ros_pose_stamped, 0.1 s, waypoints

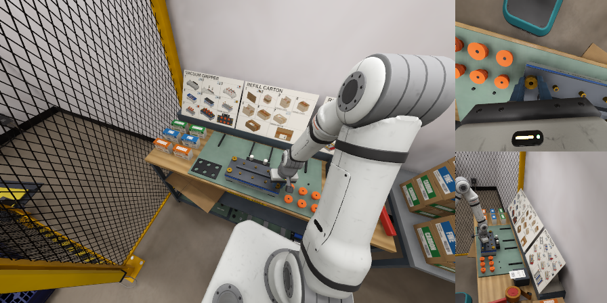R 398 116 881, 0 0 -100, -43 90 0, 25. Base. Camera -10 185 1573, 55 28 -79, 46 -89 0
pose: {position: {x: 0.3976, y: 0.1157, z: 0.8813}, orientation: {x: 0.221, y: -0.975, z: 0.000, w: 0.002}}
gripper: {position: 0.0250}
base: {forward: 0.0000, left: 0.0000, turn_left: 0.000}

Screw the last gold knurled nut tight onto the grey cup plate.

pose: {position: {x: 0.3979, y: 0.1153, z: 0.8789}, orientation: {x: -0.120, y: -0.993, z: 0.003, w: 0.000}}
gripper: {position: 0.0012}
base: {forward: 0.0006, left: 0.0000, turn_left: 0.000}
